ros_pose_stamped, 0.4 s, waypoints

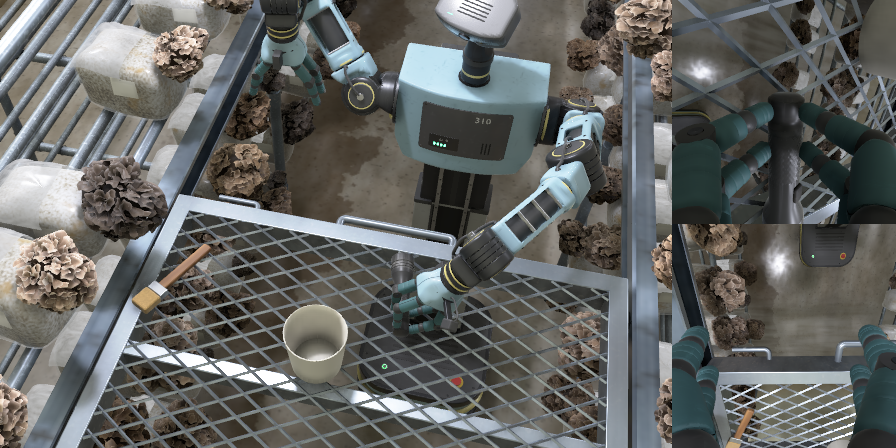R 255 -361 1535, 0 0 -100, 0 100 0, 112, tips 19 -66 131, 19 66 131, -19 66 131, -19 -66 131. L 624 -41 1370, 17 -52 -84, 18 -82 55, 17, tips 19 18 129, 19 -15 130, -19 -17 130, -19 19 130. Camera 1357 9 2560, -60 -15 -78, -24 97 0
right_pose: {position: {x: 0.2548, y: -0.3612, z: 1.5354}, orientation: {x: 0.000, y: -1.000, z: -0.001, w: 0.001}}
right_gripper: {position: 0.1117}
right_thumb: {thumb_x: 0.0186, thumb_y: -0.0658, thumb_z: 0.1312}
right_index: {index_x: 0.0186, index_y: 0.0657, index_z: 0.1312}
right_middle: {middle_x: -0.0186, middle_y: 0.0657, middle_z: 0.1312}
right_ring: {ring_x: -0.0186, ring_y: -0.0657, ring_z: 0.1312}
left_pose: {position: {x: 0.6236, y: -0.0408, z: 1.3697}, orientation: {x: 0.952, y: 0.111, z: 0.054, w: 0.282}}
left_gripper: {position: 0.0172}
left_thumb: {thumb_x: 0.0186, thumb_y: 0.0180, thumb_z: 0.1292}
left_index: {index_x: 0.0186, index_y: -0.0154, index_z: 0.1296}
left_middle: {middle_x: -0.0186, middle_y: -0.0173, middle_z: 0.1297}
left_ring: {ring_x: -0.0186, ring_y: 0.0194, ring_z: 0.1300}

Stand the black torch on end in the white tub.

right_pose: {position: {x: 0.2559, y: -0.3618, z: 1.5351}, orientation: {x: 0.000, y: -1.000, z: -0.001, w: 0.000}}
left_pose: {position: {x: 0.6365, y: -0.0539, z: 1.4076}, orientation: {x: 0.942, y: 0.064, z: 0.129, w: 0.303}}
left_gripper: {position: 0.0022}
left_thumb: {thumb_x: 0.0186, thumb_y: -0.0093, thumb_z: 0.1146}
left_index: {index_x: 0.0186, index_y: 0.0236, index_z: 0.1026}
left_middle: {middle_x: -0.0186, middle_y: 0.0225, middle_z: 0.1028}
left_ring: {ring_x: -0.0186, ring_y: -0.0229, ring_z: 0.1021}
